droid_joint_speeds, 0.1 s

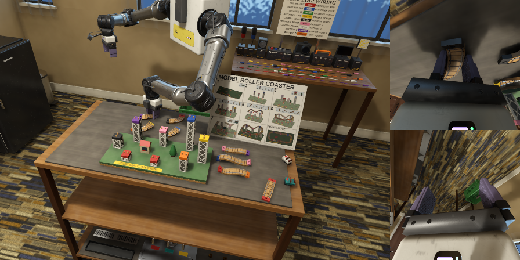R joints 35 66 -39 127 73 -100 50, 385 -339 207, 0 0 -100, 0 -100 0, 94. L joints 51 39 -92 118 49 -84 -82, 348 139 24, 2 4 -100, -25 97 3, 35. Torso joints 420. Base. Camera 858 1213 782, -48 -65 -58, -83 56 6

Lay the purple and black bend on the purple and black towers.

[0.00, 0.00, 0.00, 0.00, 0.00, 0.00, 0.00, 0.00, 0.00, 0.00, 0.00, 0.00, 0.00, 0.00, 0.00, 1.00, 0.000, 0.000, 0.000, 0.00]
